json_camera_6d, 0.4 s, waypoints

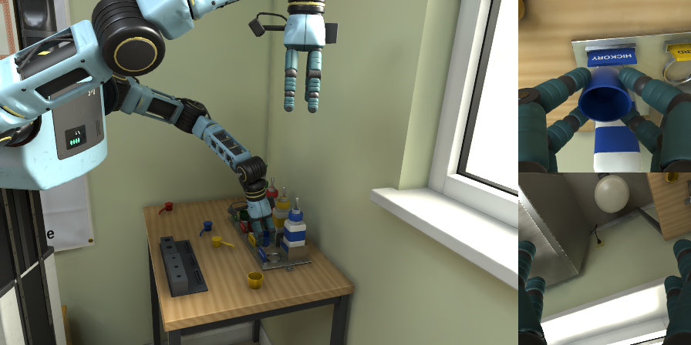R 70 -127 662, -4 95 31, 7 -30 95, 112, tips 19 -66 131, 19 66 131, -19 66 131, -19 -66 131. L 16 195 1175, 18 92 36, -25 -31 92, 22, tips 19 19 131, 19 -19 131, -19 -19 131, -19 19 131. Base. Camera 642, 4 -95 -31
{"right": {"position": [0.070, -0.127, 0.662], "rotation": [-0.997, -0.057, 0.061, 0.075, -0.303, 0.950], "gripper": 0.112, "thumb": [0.019, -0.066, 0.131], "index": [0.019, 0.066, 0.131], "middle": [-0.019, 0.066, 0.131], "ring": [-0.019, -0.066, 0.131]}, "left": {"position": [0.016, 0.195, 1.175], "rotation": [-0.952, 0.252, -0.176, -0.251, -0.307, 0.918], "gripper": 0.022, "thumb": [0.019, 0.019, 0.131], "index": [0.019, -0.019, 0.131], "middle": [-0.019, -0.019, 0.131], "ring": [-0.019, 0.019, 0.131]}, "base": [0.000, 0.000, 0.000]}

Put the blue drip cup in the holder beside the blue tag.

{"right": {"position": [0.071, -0.127, 0.663], "rotation": [-0.996, -0.058, 0.060, 0.075, -0.303, 0.950], "gripper": 0.112, "thumb": [0.019, -0.066, 0.131], "index": [0.019, 0.066, 0.131], "middle": [-0.019, 0.066, 0.131], "ring": [-0.019, -0.066, 0.131]}, "left": {"position": [0.048, 0.210, 1.201], "rotation": [-0.924, 0.284, -0.255, -0.339, -0.305, 0.890], "gripper": 0.007, "thumb": [0.018, 0.015, 0.130], "index": [0.019, -0.012, 0.129], "middle": [-0.019, -0.014, 0.130], "ring": [-0.019, 0.013, 0.129]}, "base": [0.000, 0.000, 0.000]}
